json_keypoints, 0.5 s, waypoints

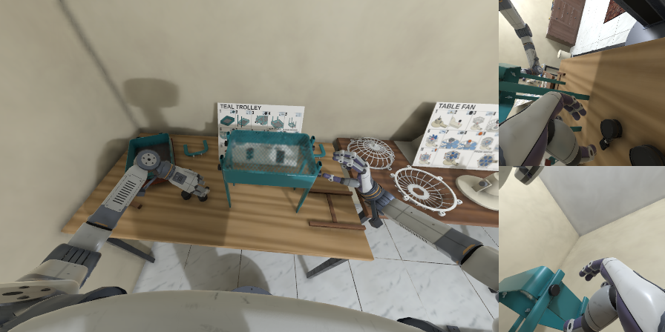R 494 -229 273, 34 94 0, -1 0 100, 79, tips 15 0 124, 24 93 125, 6 94 126, -10 40 66, -22 39 60. L 496 250 85, 41 -23 -88, 46 89 -2, 52, tips 15 -13 124, 24 -81 125, 6 -80 125, -10 -40 66, -22 -39 60. Base. Head 5 49. Camera 127 6 678, 65 5 -76, 8 -100 0
{"right": {"points": [452.3, -341.5, 272.4, 494.2, -228.9, 223.2, 493.3, -228.8, 322.1], "thumb": [14.8, -0.3, 124.2], "index": [23.8, 93.4, 125.5], "middle": [6.1, 93.7, 125.6], "ring": [-9.9, 40.1, 66.1], "little": [-21.6, 38.8, 59.7]}, "left": {"points": [446.2, 277.8, 191.0, 512.4, 281.4, 84.8, 479.3, 217.9, 86.2], "thumb": [14.8, -13.5, 124.1], "index": [23.5, -80.5, 125.1], "middle": [6.5, -79.8, 124.8], "ring": [-9.8, -40.1, 66.3], "little": [-21.5, -38.8, 60.0]}, "base": [0.0, 0.0, 0.000], "head": [0.082, 0.859]}

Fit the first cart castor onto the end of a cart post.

{"right": {"points": [452.3, -341.5, 272.4, 494.2, -228.9, 223.1, 493.3, -228.8, 322.2], "thumb": [14.9, -1.0, 124.2], "index": [23.7, 93.6, 125.3], "middle": [6.1, 94.2, 125.6], "ring": [-9.9, 40.1, 66.2], "little": [-21.5, 39.2, 59.5]}, "left": {"points": [446.1, 277.6, 128.8, 512.7, 282.8, 22.9, 479.3, 219.6, 22.9], "thumb": [15.0, -13.2, 124.2], "middle": [6.4, -80.0, 124.8], "ring": [-9.7, -40.4, 65.8], "little": [-21.0, -39.1, 59.7]}, "base": [0.0, 0.1, 0.000], "head": [0.083, 0.859]}
